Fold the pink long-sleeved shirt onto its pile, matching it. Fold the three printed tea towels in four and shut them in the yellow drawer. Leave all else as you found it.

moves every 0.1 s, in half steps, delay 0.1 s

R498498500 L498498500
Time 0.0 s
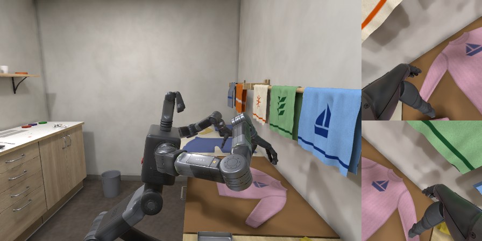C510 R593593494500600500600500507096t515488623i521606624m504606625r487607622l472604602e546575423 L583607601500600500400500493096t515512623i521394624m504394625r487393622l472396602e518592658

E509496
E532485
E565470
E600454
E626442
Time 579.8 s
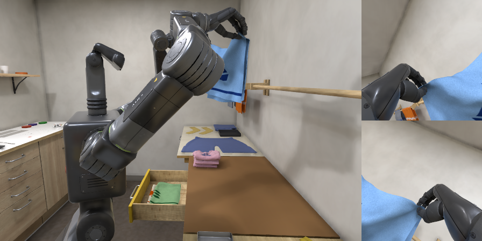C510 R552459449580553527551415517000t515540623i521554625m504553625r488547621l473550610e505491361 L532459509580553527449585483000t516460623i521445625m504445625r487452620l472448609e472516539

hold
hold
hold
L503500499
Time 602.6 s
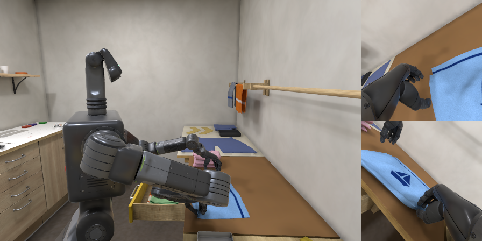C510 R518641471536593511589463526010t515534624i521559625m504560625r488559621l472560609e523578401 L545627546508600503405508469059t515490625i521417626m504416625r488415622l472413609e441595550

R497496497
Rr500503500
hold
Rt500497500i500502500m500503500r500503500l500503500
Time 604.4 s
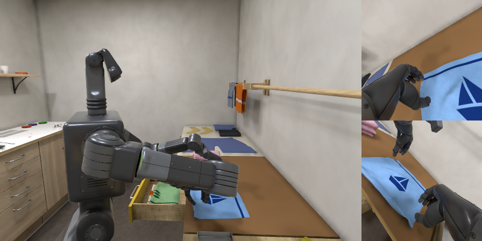C510 R519627470525596509590474534029t514525624i521569625m504569625r487569621l473571609e529566394 L547623529508600503405508469052t515486624i521419626m504418625r488418622l473416609e448597545

R577468461499484504500 L507486429t500499500r500501500
R582472458499484504500t501498500m500502500r500502500l500502500 L507488429t500498500i500502500m500502500r500502500
R589474456499484502500i500501500e496448406 L507488429t500495500i500502500m500501500l500501500
R590478454499486502500i500501500m500502500r500502500l500502500 L507492429t500499500m500501500
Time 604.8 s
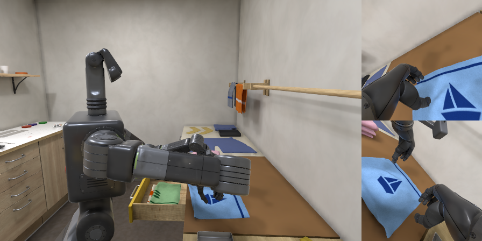C510 R533621463521597510587477544032t515524624i521571625m504571625r487571621l473573609e531556377 L549621516508600503405508469051t515486624i521420626m504420625r488419622l473418609e453598539

R589482456499486502500i500501500m500501500r500501500 L509494431501498498500t500496500i500502500m500501500
R584486457499486504500t500498500i500502500m500501500r500501500l500502500 L509498431501496498500t500499500i500501500r500501500l500501500
R579490459499484504500m500501500 L507498430501494498500t500501500
R574494462499484502500r500501500e486472455 L507498430501492498500t500501500m500501500r500501500l500501500
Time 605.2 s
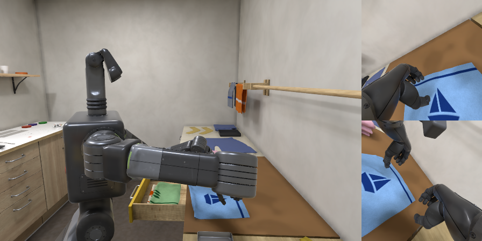C510 R550618455518598511583479552035t515522624i521572625m504572625r487573621l473575610e528549362 L551620503509600503406509468046t515483624i521422626m504421625r488421622l473419609e459600532

R571496465499484502500 L507498429501490498500
R569498464499486502500t500499500i500501500m500501500r500501500l500501500 L507498429501490498500i500501500r500501500l500501500
R571500465497486503500 L507500429501490498500m500501500e530498449
R571502465497486503500t500498500i500501500m500501500r500501500l500501500 L507500430501492496500m499500500r500501500l500501500
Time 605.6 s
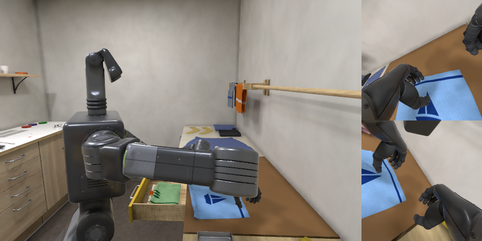C510 R564618448515598512577481561038t515520624i521574625m504573625r487574621l473576610e526544355 L553620489509599504408510462047t515484624i521422626m504422625r488421622l473419609e465601522

R571504465497486503500m500501500r500501500 L506502432501492496500t500495500i500503500m500501500r500501500
R567506466497486501500i500501500m500501500r500501500l500501500 L506502432501492498500t500499500i500501500r500501500l499501500
R566506468497486501500r500501500e506480519 L506504434501490498500t500495500i500503500m500502500
R562508468497486501500m500501500r500501500l500501500e506488519 L505502436501490498500t500501500i500499500m500501500
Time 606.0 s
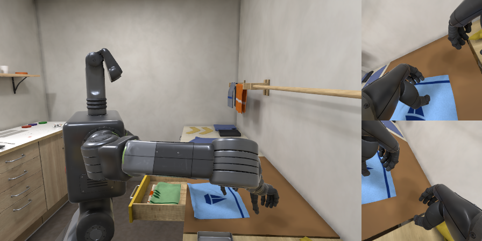C510 R578619441512599511572484568041t515519624i521575625m504575625r487575621l472577610e526539355 L555621476511599505410512457043t515481624i521425626m504423625r488422622l473420609e470601512

R556508473499488502500e507500517 L504504446501492498500e521486463
R548506476499490502500e505516510 L503502454501494498500i500499500r500501500l500501500e525478477
R537506483 L503504465501496498500e522478486
R528506486498494499500 L501502471501496498500e517484487
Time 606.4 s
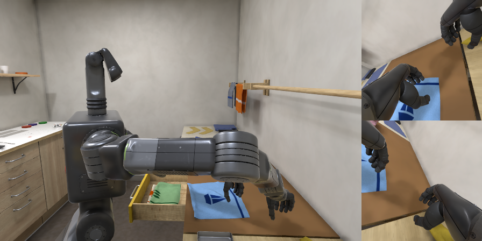C510 R589621435510599511566485574042t515519624i521575625m504575625r487576621l472578610e527538359 L556622465511599507413513452043t515482624i521424626m504424625r488423622l472421609e474599504

R513502492 L499500483
R503500497
R497496501500500500500
hold
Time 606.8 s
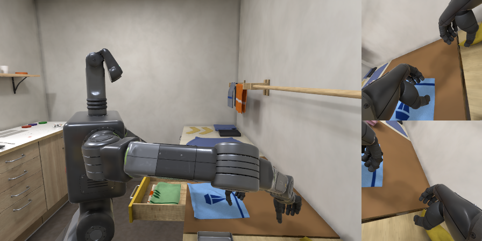C510 R593622433509599511564486575042t515519624i521575625m504576625r487576621l472578610e527543358 L557622461512599507414514451043t515482624i521424626m504424625r488424622l472422609e476597502

hold
hold
hold
hold
R494498504 L497498503
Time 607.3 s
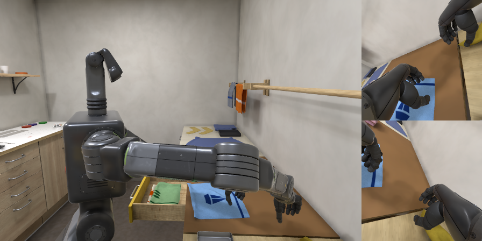C510 R593622433509599511564486575042t515519624i521575625m504576625r487576621l472578610e527543358 L556622461512599507414514451043t515482624i521424626m504424625r488424622l472422609e476597502

R492496504
R494496504
hold
hold
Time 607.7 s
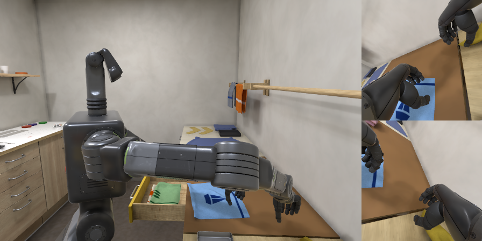C510 R593622434509599511564486575042t515519624i521575625m504576625r487576621l472578610e527543358 L556622461512599507414514451043t515482624i521424626m504424625r488424622l472422609e476597502

hold
B500499502
B499496510
L497496501 B497492522
B494488536
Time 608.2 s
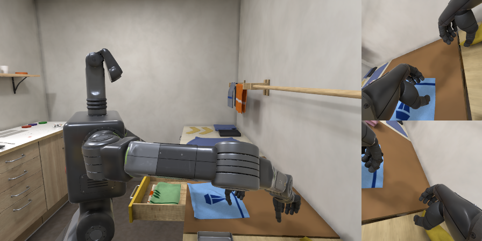C510 R593622435509599511563486576042t515519624i521575625m504576625r487576621l472578610e528543358 L556622462512599507415514450043t515482624i521424626m504424625r488424622l472422609e476597502

B492484547
B491480558
B491477567
B490475572
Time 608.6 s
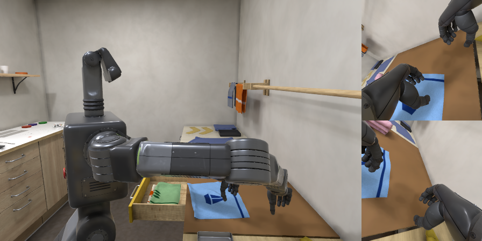C510 R591622449508599512553486584042t515519624i521575625m504576625r487576621l472578610e536543365 L551622471511599509422514439043t515482624i521424626m504424625r488424622l472422609e466597501

B489473577
B488472580
B489472580
B489473579
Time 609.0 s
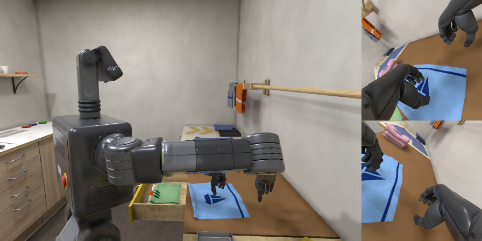C510 R584622472505599513534486593042t515519624i521575625m504576625r487576621l472578610e549543379 L541622485509599511437514424043t515482624i521424626m504424625r488424622l472422609e451597496

B490474574
B490477567
B491479560
B493483551
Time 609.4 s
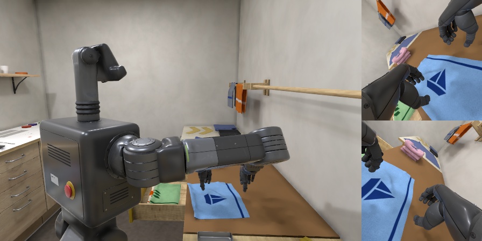C510 R573622494502599514513486598042t515519624i521575625m504576625r487576621l472578610e559543395 L527622497506599513455514412043t515482624i521424626m504424625r488424622l472422609e438597488

B494487539
B496491525
B498495513
hold
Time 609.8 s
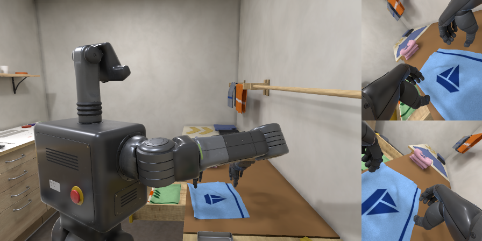C510 R565622504500599514501486599042t515519624i521575625m504576625r487576621l472578610e562543404 L519622502505599513465514407043t515482624i521424626m504424625r488424622l472422609e431597483

hold
hold
hold
hold
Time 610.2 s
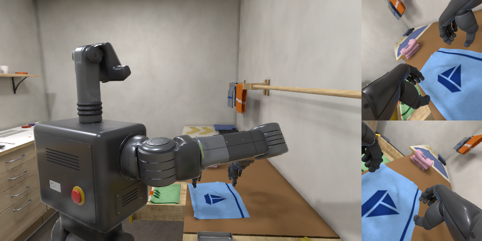C510 R564622505500599514500486599042t515519624i521575625m504576625r487576621l472578610e562543405 L518622503504599513466514407043t515482624i521424626m504424625r488424622l472422609e431597482

R497504499497500499500 L498504501498500501500
R495512503496500500500 L500514504496498500500e501492506
R494524506493500500500 L500524507494496501500e503486512
R494530506493500500500 L501528509492496502500e503480517
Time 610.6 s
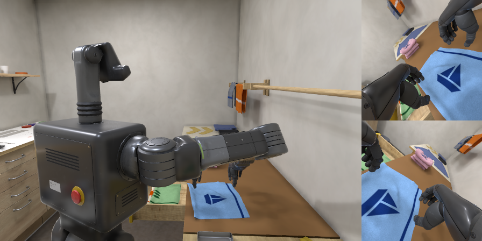C510 R564623505500599513500487599042t515519624i521575625m504576625r487576621l472578610e562543406 L519623502504599512466513407043t515482624i521424626m504424625r488424622l472422609e431597482

R496534505490498499500 L501532509490496503500e505480516
R496532505490498499500 L501534509489496502500e506480513
R498534504490498499500 L500534507489494502500e506480513
R497534502490500499500 L499534505489494502500e506480510
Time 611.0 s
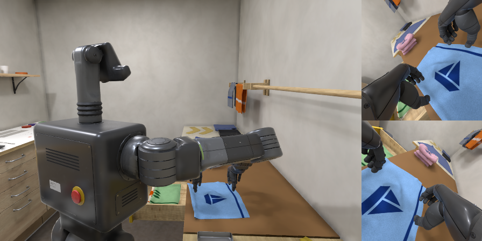C510 R564630506500600507500493600042t515519624i521575625m504576625r487576621l472578610e560548409 L519630504502600506469507405043t515482624i521424626m504424625r488424622l472422609e431593485

R498536501493500500500 L499534503e506482510
R497534502496500500500 L498534501496498500500e505484509
R497536499 L497534499e503486510
R497532499 L497532499498500501500e504488507
